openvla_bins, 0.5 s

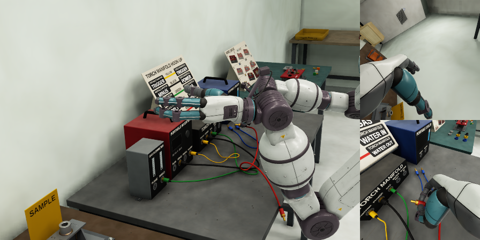R 299 37 2044, -44 89 14, 23 -4 97, 1, tips 24 42 133, 28 71 135, 9 56 79. L -9 -59 1079, -87 -23 44, 49 -32 81, 119, tips 21 14 152, 30 -130 154, 6 -130 154. Base. Camera 881, -4 -93 -36

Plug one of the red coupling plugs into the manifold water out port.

101 144 192 123 174 144 0 128 128 128 128 128 128 128 128 128 128 128 128 128 128 128 255 128 128 128 128 128 128 128 128 128 128 128 128
